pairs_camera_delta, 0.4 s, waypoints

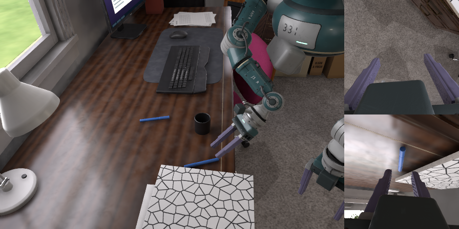R 146 114 876, -67 66 33, 23 61 -76, 36. L 358 212 656, 7 76 64, -62 -47 63, 80. Camera 1486, -7 -76 -64

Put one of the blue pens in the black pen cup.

R: position x=-14 y=+33 z=+24 rotation rx=-0.1 ry=-0.1 rz=+0.1 grip=-6 | L: position x=+0 y=+0 z=+0
